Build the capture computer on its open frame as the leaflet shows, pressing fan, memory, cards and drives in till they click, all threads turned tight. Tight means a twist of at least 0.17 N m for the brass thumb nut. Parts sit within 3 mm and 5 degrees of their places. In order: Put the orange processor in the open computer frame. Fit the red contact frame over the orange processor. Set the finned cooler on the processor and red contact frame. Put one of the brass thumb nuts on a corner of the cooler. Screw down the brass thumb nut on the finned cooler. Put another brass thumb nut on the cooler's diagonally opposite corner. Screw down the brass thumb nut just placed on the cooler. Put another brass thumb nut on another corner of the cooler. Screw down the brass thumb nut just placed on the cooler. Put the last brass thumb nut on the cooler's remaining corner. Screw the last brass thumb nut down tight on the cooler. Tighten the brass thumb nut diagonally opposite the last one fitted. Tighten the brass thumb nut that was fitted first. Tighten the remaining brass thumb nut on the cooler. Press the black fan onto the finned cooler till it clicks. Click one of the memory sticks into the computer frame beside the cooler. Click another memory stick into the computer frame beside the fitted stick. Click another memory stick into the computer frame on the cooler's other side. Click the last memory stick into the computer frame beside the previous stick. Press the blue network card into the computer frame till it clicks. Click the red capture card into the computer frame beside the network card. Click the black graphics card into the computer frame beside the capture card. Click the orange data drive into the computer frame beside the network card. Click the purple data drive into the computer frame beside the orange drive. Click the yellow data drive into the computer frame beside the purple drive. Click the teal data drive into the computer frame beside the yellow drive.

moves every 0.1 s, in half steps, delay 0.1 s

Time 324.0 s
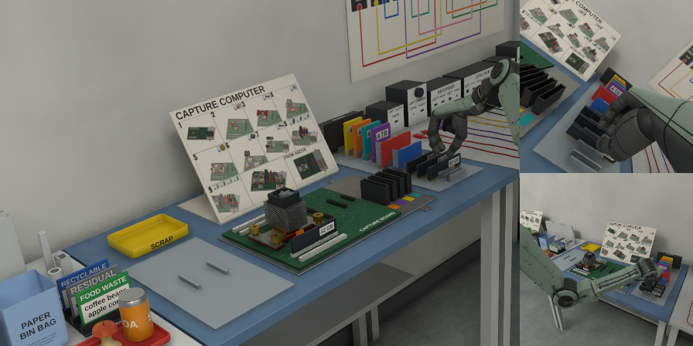C521 R600651658487598515437480575014t519540648i531572650m508573650r487548580e621618546

hold
R498500499
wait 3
R498500499
hold
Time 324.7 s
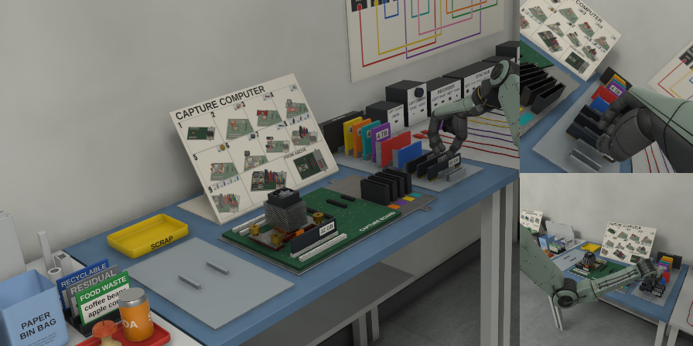C521 R600651658487598515438480575014t519540648i531572650m508573650r487548580e621618546

hold
hold
R500516503
R499530504
R500532503
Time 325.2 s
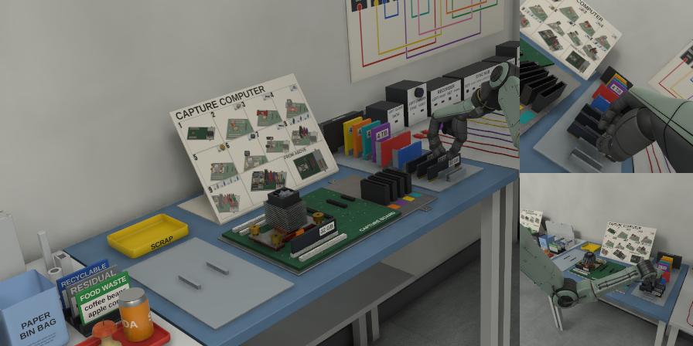C521 R599653658487598515437480575014t519540648i531572650m508573650r487548580e621619545

R500526500
R500516500
hold
hold
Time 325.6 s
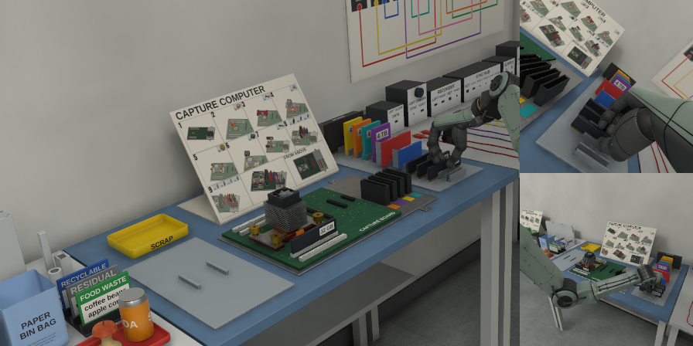C521 R599658658487598515438480575014t519540648i531572650m508573650r487548580e621619545

Rt500501500i499499500m500499500
Rt500504500i499495500m500495500
hold
Rt500504500i500495500m500495500
Rt500504500i500495500m500495500
Rt500499500i500499500m500495500
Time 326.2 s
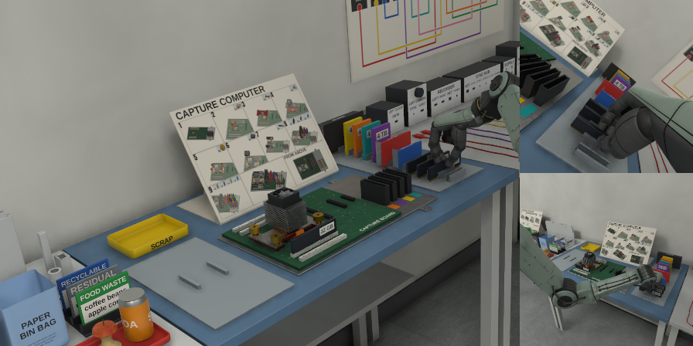C521 R599658658487598515438480575006t519543649i530568650m508568650r487548580e621619545

Rt501505499i500498499m500498499r500500499
Rt501511496i499496498m499497497r500500497
Rt502517494i499494497m499496496r500500496
Rt501515495m499495497
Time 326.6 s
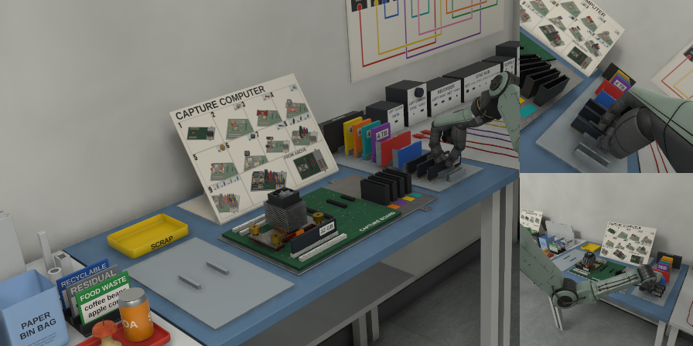C521 R599658658487598515438480575003t520544649i531566650m508566650r487548578e621619545

Ri498492497m500493497r500500497
Rr500500497
Rr500500497
R500498500r500501497
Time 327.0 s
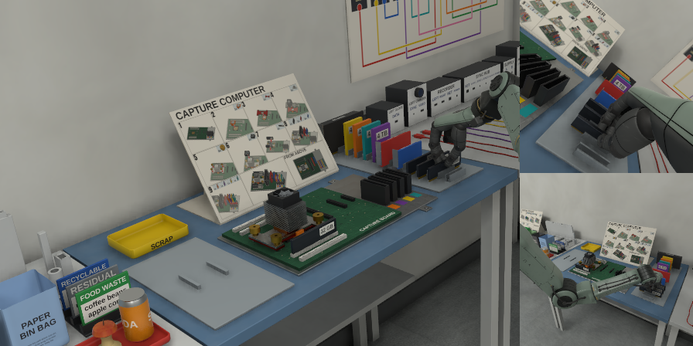C521 R599658658487598515438480575002t519545648i530566649m508567649r487548574e621619545

R499490502497500497500i499493498r500501497
R497484500492500494500
R492482494491500492500r500501497
R485486480491500492500
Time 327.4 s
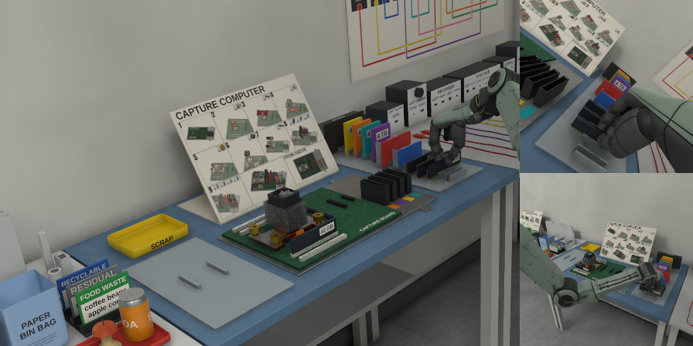C521 R599656658489599513437483576002t519545648i531566650m509566649r487549570e621618547

R472490459
R459494437r500502499
R450496422
R447496414
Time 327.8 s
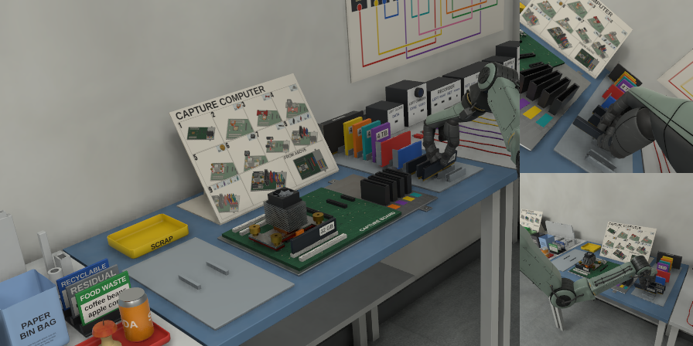C521 R593654650493599509437488577002t519545648i530566650m509566649r487551568e618621541

R445496413
R444496414500498503500
R441496415
R440496416
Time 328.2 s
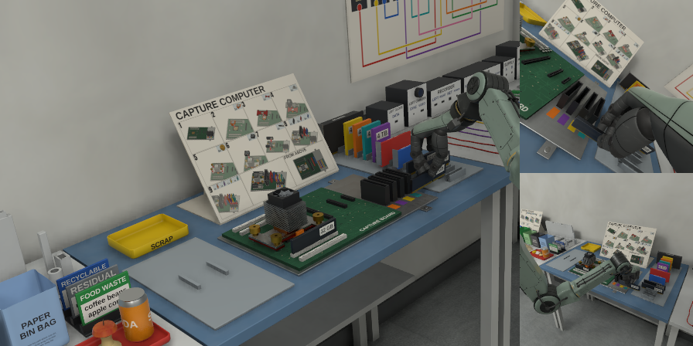C521 R581653631492599510437487576002t519545648i530566650m509566649r487552568e615626524

R436496418
R434496419502500501500
R432496423
R429496426500498503500
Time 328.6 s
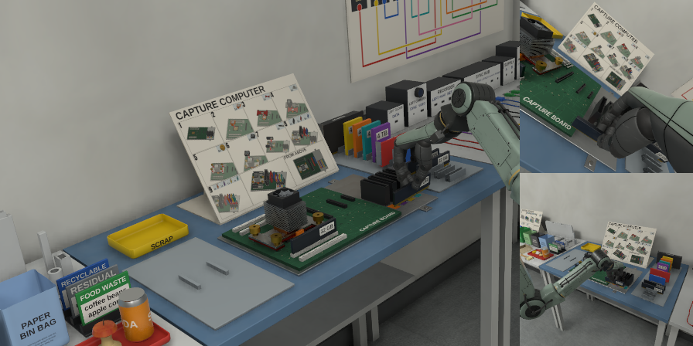C521 R567652612492599511437486576002t519545648i530566650m509566649r487552568e615629508

R427496429
R424496432
R419496435t502515495m499495498
R417496437500500503500
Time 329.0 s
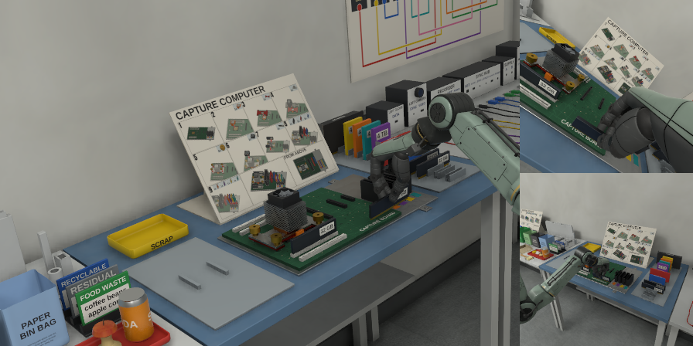C521 R551651596491599511436486576002t519545648i530566650m509566649r487552568e617629499

R418496439
R416494441502498501500
R415494443502498501500
R417496444500498503500
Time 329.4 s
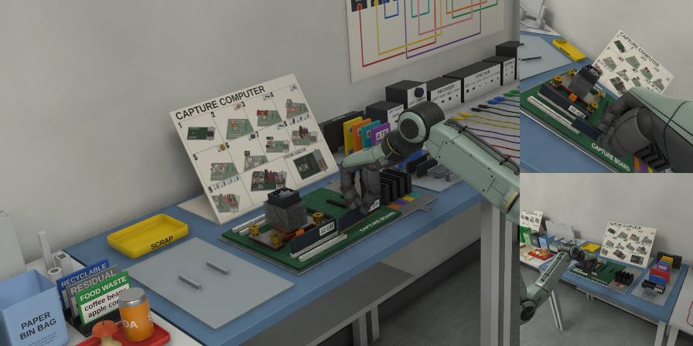C521 R533650583491599513436485576002t519545648i531566650m508566649r487552568e618629499

R426498449
R436498458
R456508471
R479518485
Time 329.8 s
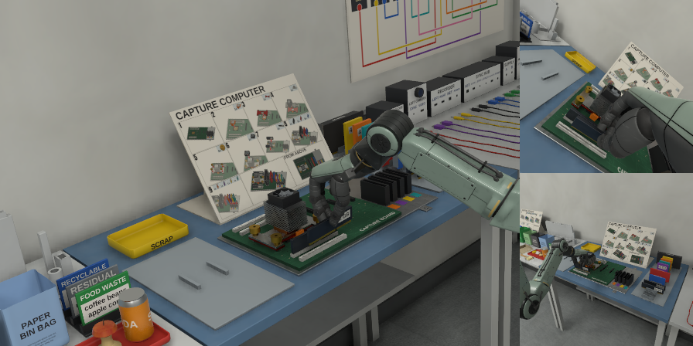C521 R516649571490599513436484575002t519545648i531566650m508566649r487552568e613629503

R492514494
hold
hold
R502500501502500501500
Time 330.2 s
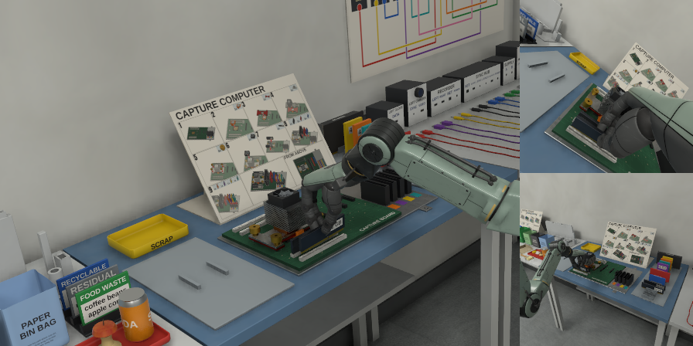C521 R513652569490599513436484575002t519545648i531566650m508566649r487552568e612629503

hold
R500500500
hold
R500502500497500500500
R499504502493502499500
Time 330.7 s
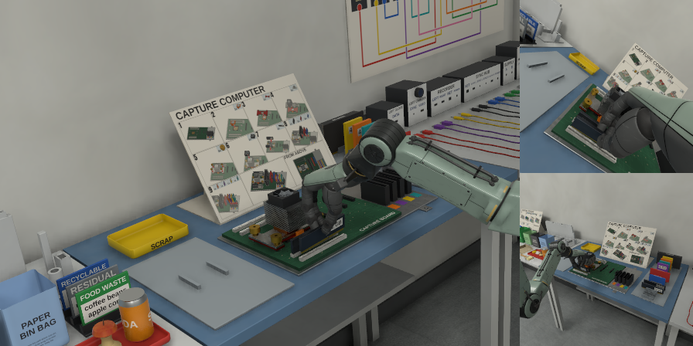C521 R513652569489599513436483575002t519545648i531566650m508566649r487552568e613629502

R500506503493502499500
R500508503494500501500
R502512501
R501512498
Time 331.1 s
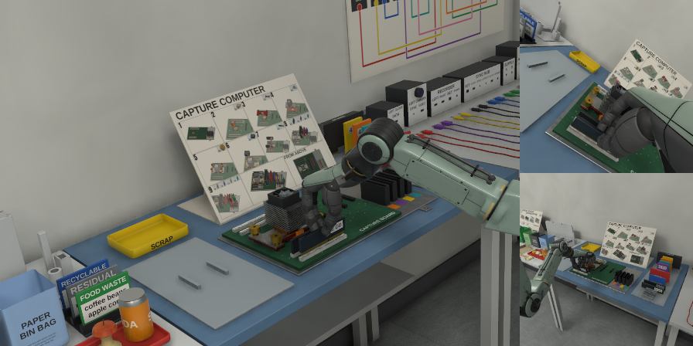C521 R513653570489599509437486576002t519545648i531566650m508566649r487552568e612629503

R501508498
hold
hold
R500506500502502501500t503525490i498488495m499490495r500499501
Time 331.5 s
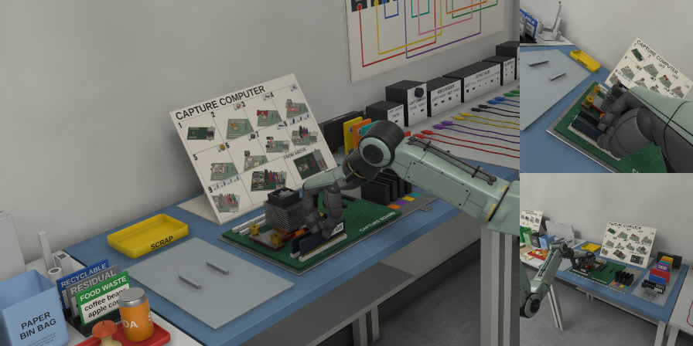C521 R513655569489599509437486576002t519545648i531566650m508566649r487552568e612629503

R501508498505500504500t505538481i496481491m499483491
R501508498505500504500t506540479i496480490m499482490
R501508498505500504500t506540479m497482490r500500499
R500510497505500504500m495482491
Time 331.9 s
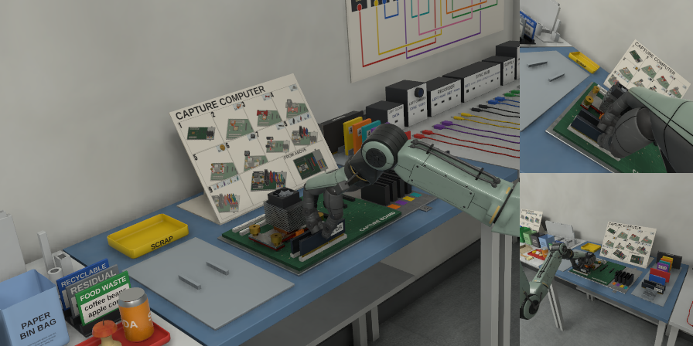C521 R513655570487598511437483576000t520546648i533565649m512566649r487551568e614629502

R497510495505498504500i490481491
R495512496505498504500
R498514499505498504500
R498518499
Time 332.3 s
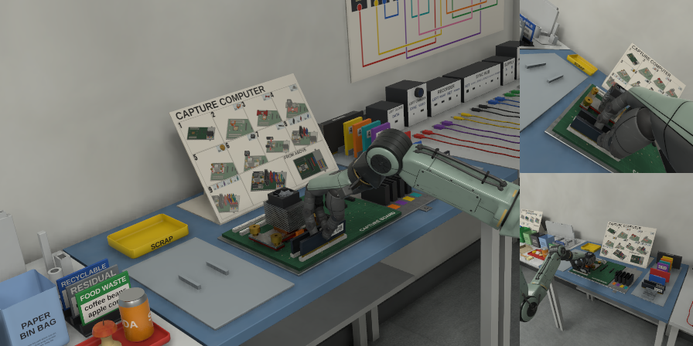C521 R513655569484598515438478575000t520545648i537563649m501565649r487551567e617629500

R498524499502500501500t506541479i489481491m505482490
R497532500i489480490
R497534500i490483492
R498536499
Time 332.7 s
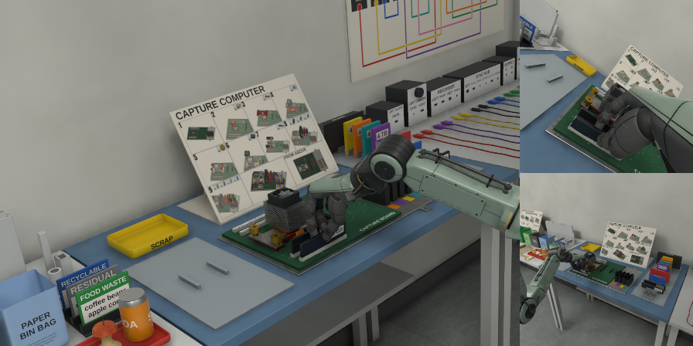C521 R513656569482597517439475575000t520546648i534565649m504566649r487551567e618629499

R498542499t505539480i496479490
R497544497
hold
hold
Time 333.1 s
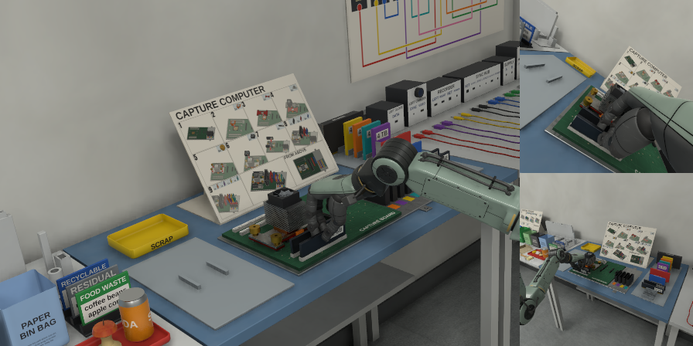C521 R513657569480596519439473575000t520547647i531566650m504567650r487551567e619629499

hold
R497532500
R497520500
R496508502
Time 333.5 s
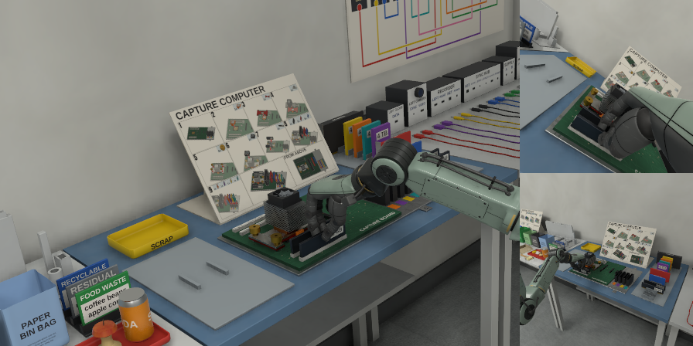C521 R513656569481596518439474575000t520548647i530567650m504567650r487551567e619629499

R497500500t504529487i497484493m502483491
R497498500t501510496i499494498m501495497
R497496500t500500499i500501500m499500500
R497494500500500500500t500500499m500501500
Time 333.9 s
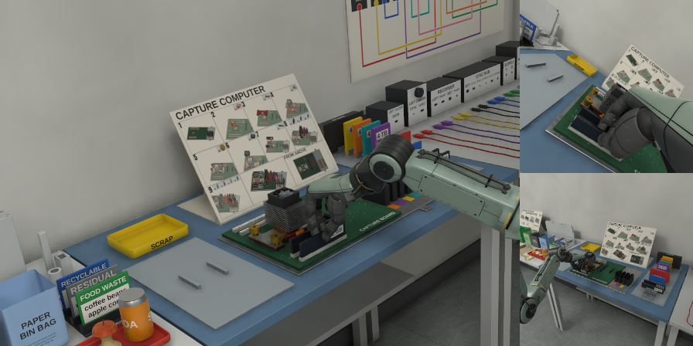C521 R513656569482597517438476575002t520546647i530567650m504567650r487551567e618629499

R497490500t500501500
R500488500
R500488500t501500500i500503500m499503500
R500486500
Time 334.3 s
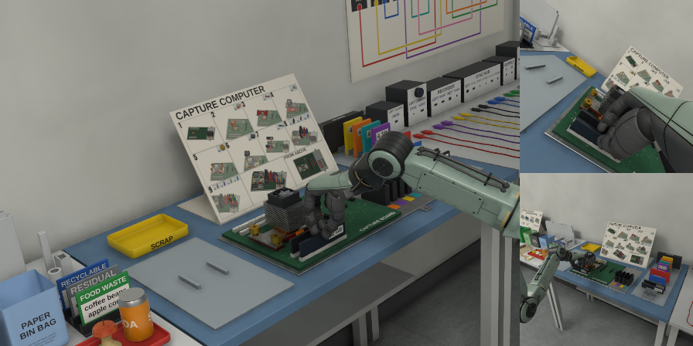C521 R513654569482597517438476575005t519544648i530568650m504569650r487551567e618629500

R500484500t501499499i500502500m500502500
Rt500499500i500501500m501500500r500499502
R500498500t500498501m503500500r500499506
Rt499498501r500497508
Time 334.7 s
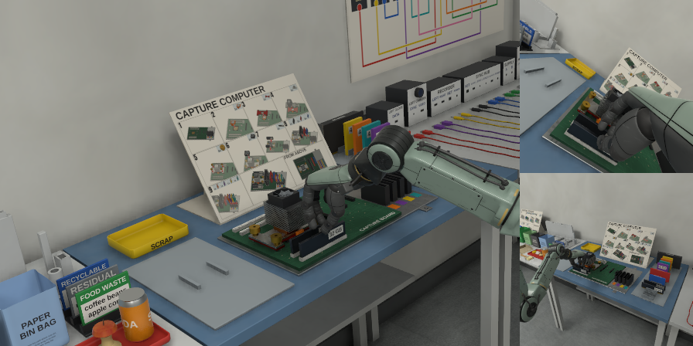C521 R513652569482597517438476575008t520543647i530571650m504571650r487551569e617629500

Rt500498501m503501500r500498508
R500498500t500500501i501498500m502499500r500499507
R497490503498500499500t500503501i501495500m501495500
R492482509498500496500t500505500
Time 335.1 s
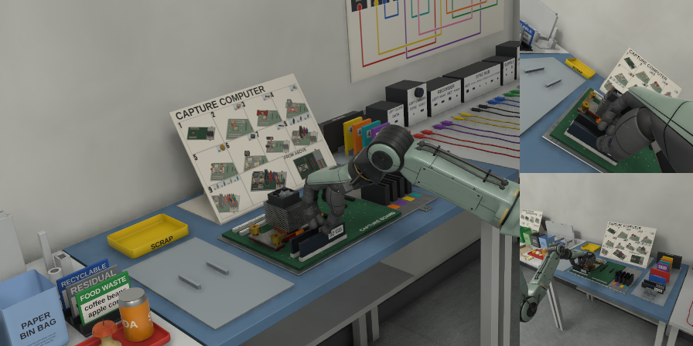C521 R513651569482597517438476575010t520542649i531570650m508571650r487548579e617629500

R485490518498498493500t500506500i500494500m500494500
R477500525495498491500t500506500i500495500m500495500
R481508523495500491500m500496500
R486514517497500495500t500504499i499497499m500497499r500500499
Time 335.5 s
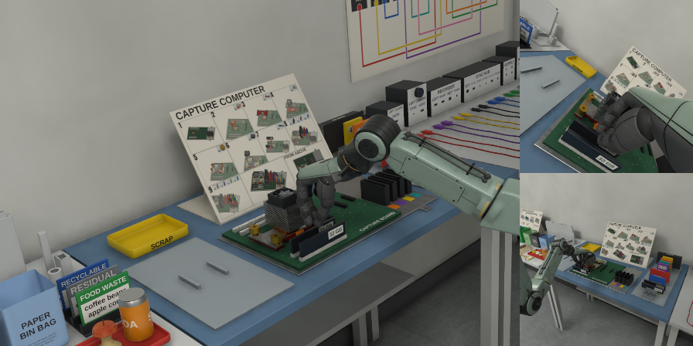C521 R509650573488598514436482575000t520548649i531563650m508564650r487548580e610629504

R494516508t500506498i499496499m500496498r500500497
R499512502r500500496
R501510498t500503499i500498499m500498499r500500496
R503510497t500504499i499498499r500501498
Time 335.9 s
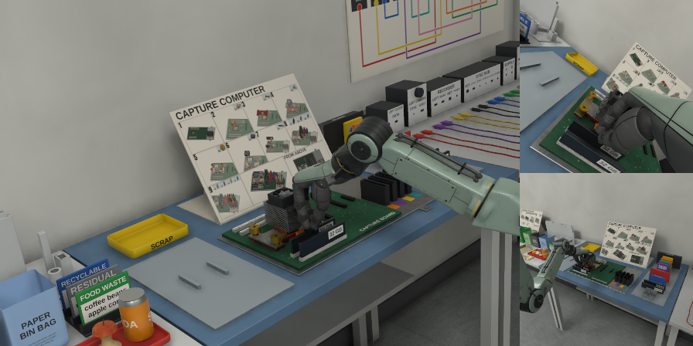C521 R508652575489599513436483575000t520550649i531562650m508562649r487548576e607628506

R504508495t501506498i499497499m500497499r500501498
R504504495t501507498r500501497
R503494497r500500497
R501486496t500506498r500501497
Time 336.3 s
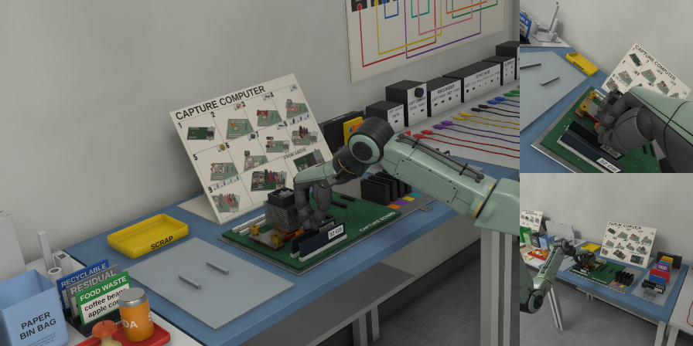C521 R509652575489599513436483575000t520551649i531562650m508562650r487550573e608629506

Rt500504499i499497499m500498499
R500494500r500500501
Ri499498499
Rr500499502
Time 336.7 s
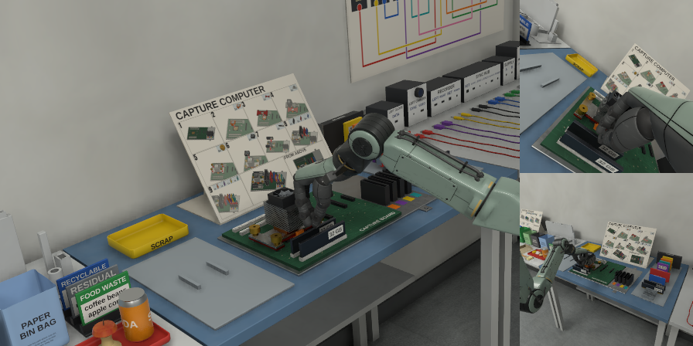C521 R509650574489599513436483575000t519550649i531561650m509562650r487550572e607629506

Rr500499502
hold
Rt500503499
Rt500502499i500499499m500499499r500500502
hold
Rt500503499i500498500
Rt500504499m499498500
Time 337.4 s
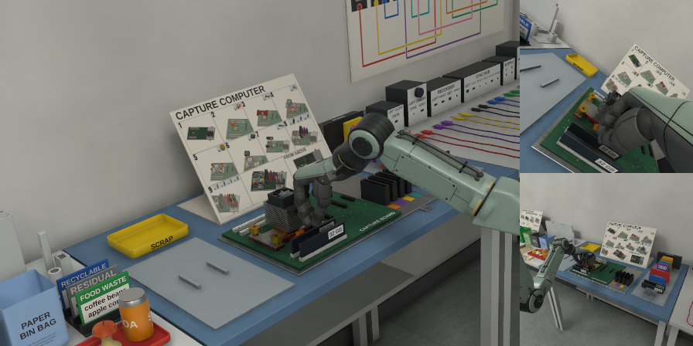C521 R509650574489599513436483575000t519550649i531562650m509562649r487549576e607629506

R506488505t500501499i499500500m499500500r500500501
R513476513t500495500i500507500m500506500r500500502
R527480530t500491500i501511500m500510500r500500504
R546492548t500491500i500509500m500509500
